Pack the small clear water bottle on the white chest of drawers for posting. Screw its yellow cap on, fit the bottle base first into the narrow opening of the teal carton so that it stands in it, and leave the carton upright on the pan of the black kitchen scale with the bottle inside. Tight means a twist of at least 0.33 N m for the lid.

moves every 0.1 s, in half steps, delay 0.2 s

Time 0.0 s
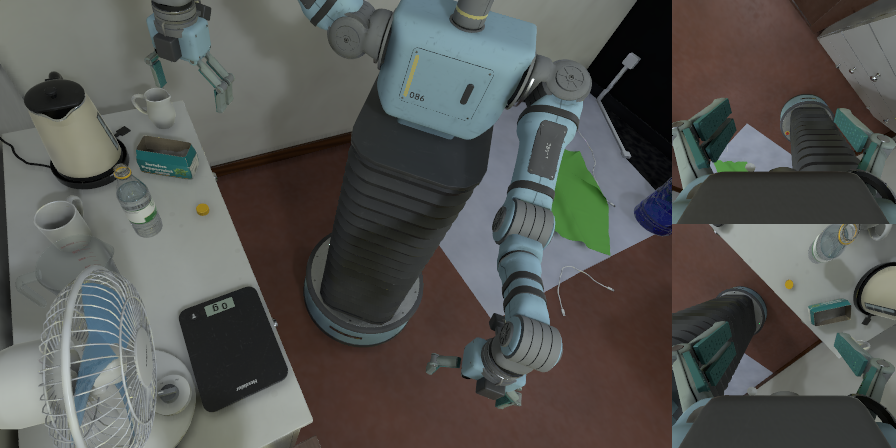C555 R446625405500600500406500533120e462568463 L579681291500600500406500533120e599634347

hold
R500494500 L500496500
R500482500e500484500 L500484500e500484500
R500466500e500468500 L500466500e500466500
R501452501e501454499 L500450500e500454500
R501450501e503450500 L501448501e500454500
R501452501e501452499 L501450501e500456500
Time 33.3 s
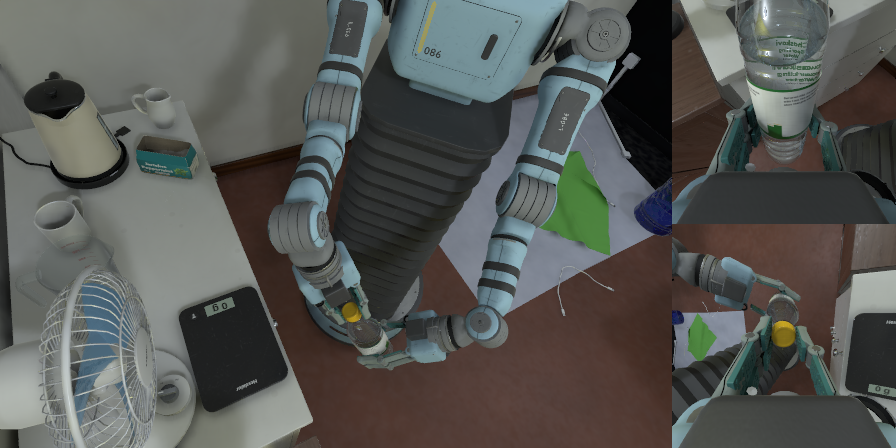C555 R523655314541591492415536462030e510605378 L539694311424565505509504599052e602630359

R501500501504510499500
R501500501514530498500
R501500501521544496500
R501500501523552495500
R501502501523552495500
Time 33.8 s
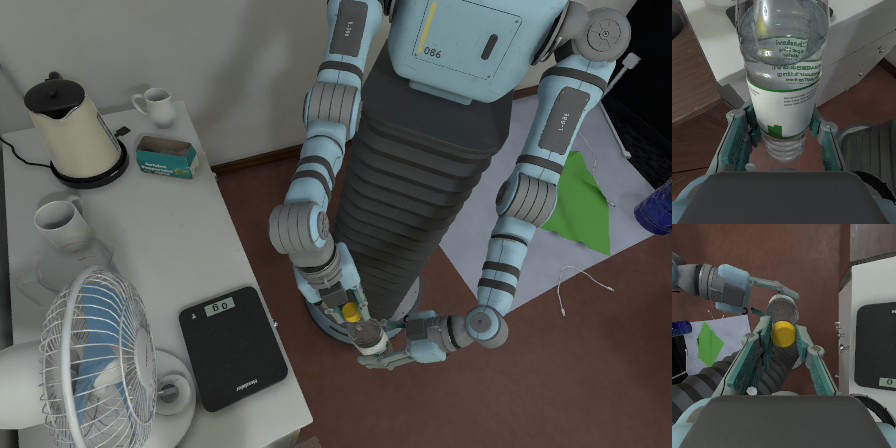C555 R523655314541591492410539482030e510604378 L539694311424565505509504599052e602630359

R501502501523552495500
R501500501523552495500
R501500501523552495500
R503502500523552495500
R501500499523552495500
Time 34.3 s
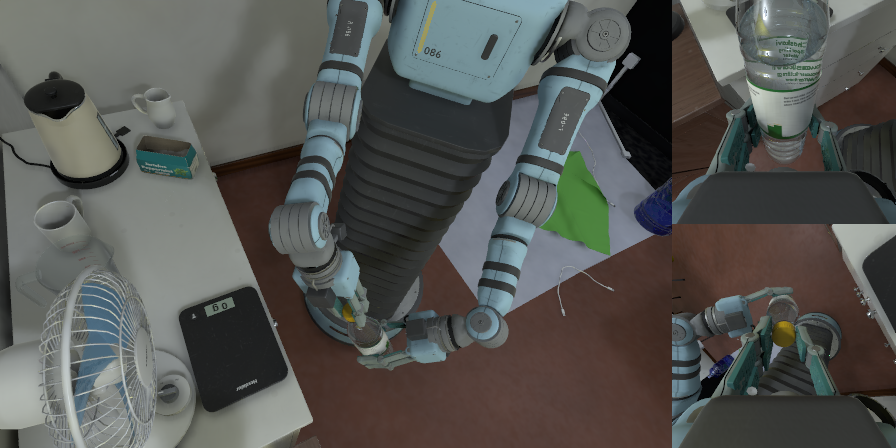C555 R523655314541591492413541528030e510605378 L539694311424565505510504599052e602630359

R500500500523552495500
R500500500523554495500
R500500500521554494500
R501500499520552495500
R501500499521552496500
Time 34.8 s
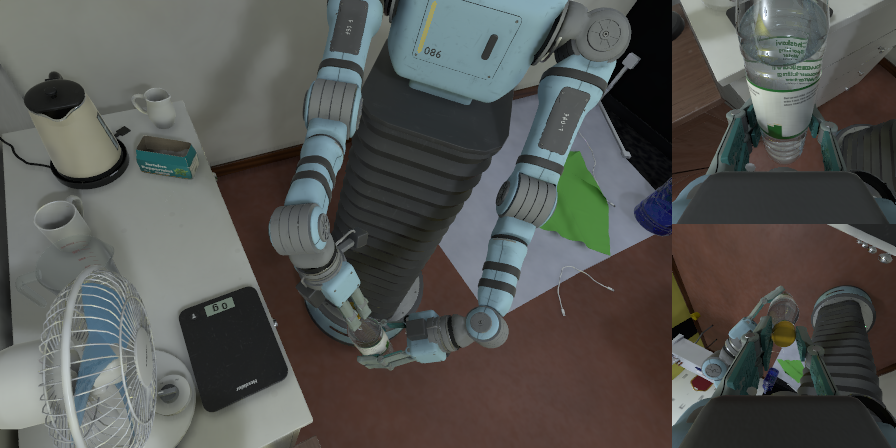C555 R523655314541591493439533572030e510603377 L539694311424565505510504599052e602630359

R501500499521552496500
R501500499521554494500
R501500499521556494500
R500500503499498501500 L500500500500500500500
R499500501 L500500500
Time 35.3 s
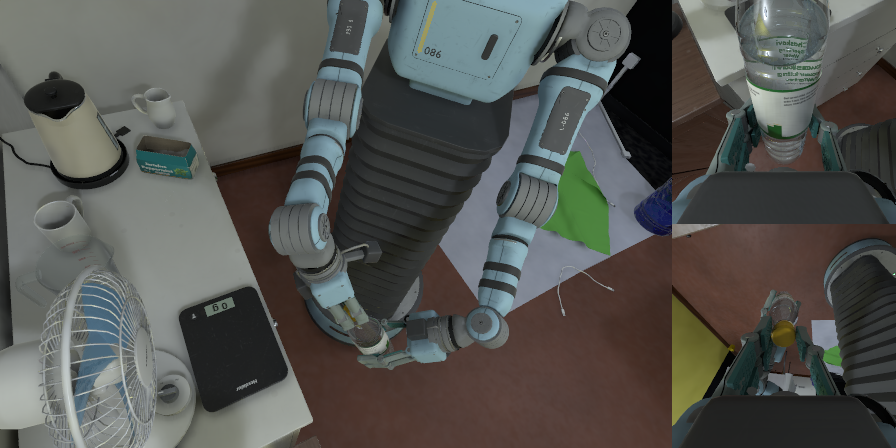C555 R523655314541591493485514598030e510604377 L540694312424565506510503599053e602629359

hold
hold
R500496503
hold
R500496503501502499500
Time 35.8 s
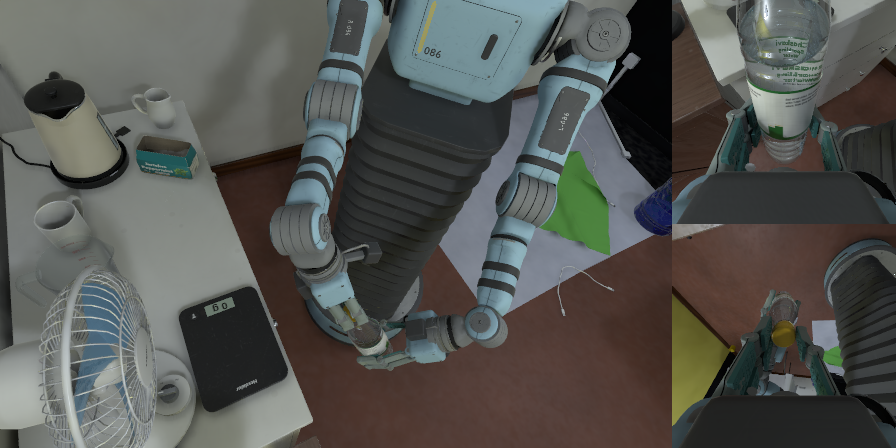C555 R523656314541591493477518596030e510604377 L539694311424565504509504599052e602630359

R500498503504508499500
R499496501507514499500
R500498500507518499500
R499498499504516499500
hold
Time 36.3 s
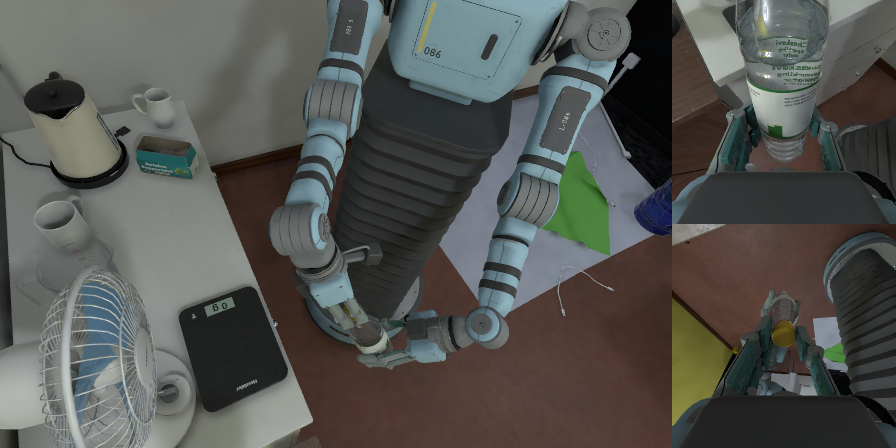C555 R523655314541591494484514598030e510603377 L540694312425565507512502599053e602629358

hold
R500498500500504500509
hold
R500498500500502500518
R499494501
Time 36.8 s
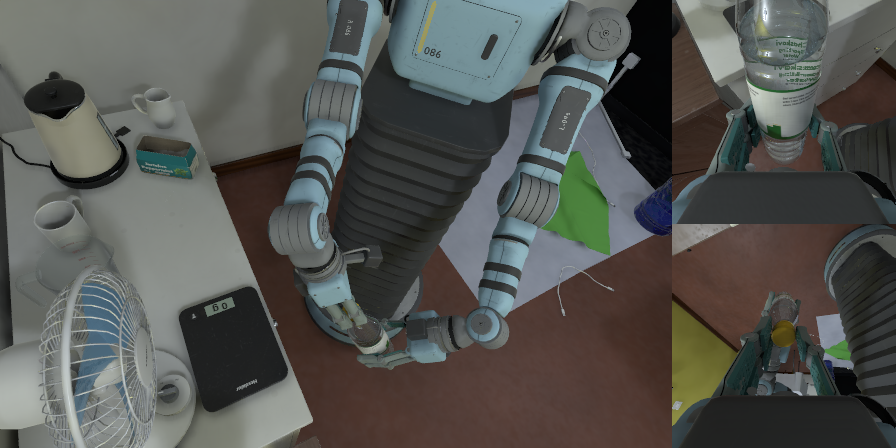C555 R523655314541591493487513598031e510604377 L539694312424565506511503599052e602629358

R496490501500500500517
R487474504500498500500
R479458506496496498505
R469456510487486495500
R461466514478474491507
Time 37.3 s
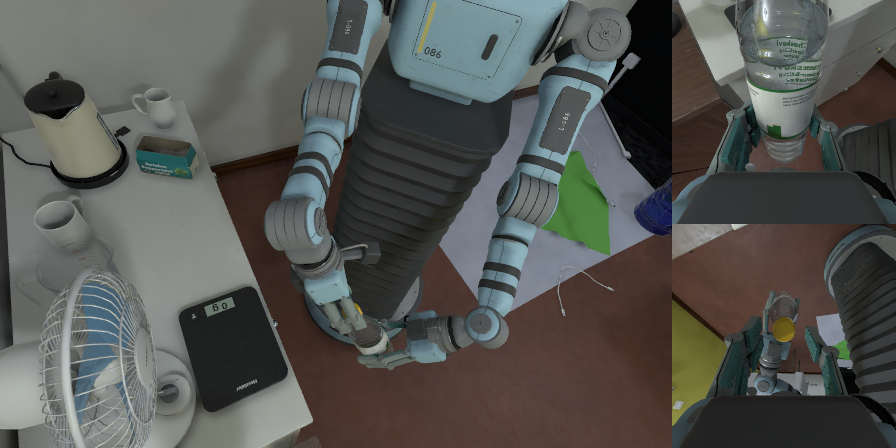C555 R520650314541591492486514598060e509603378 L540694311424565506510503599052e602629359

R457482521468462489500
R458494526458454490507 L500496503
R465502530452448493500 L497490511501504504500
R472506532451448497507 L495482521503508509500
R478506535449448501500 L493472534504512513500
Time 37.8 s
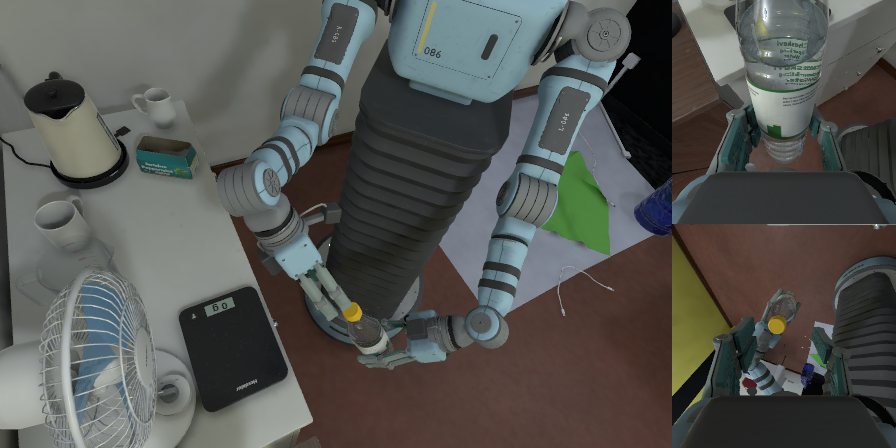C555 R511645319551584482462541583073e501612383 L539694312424565506511503599052e602630359

R485504534449450504508 L490462545505516517500
R489504535447450506500 L487456553508520520500
R489506538445450505507 L486452558511522523500
R490506542443452507500 L486452558511520523500
R492506546442452508506 L484452556508520523500
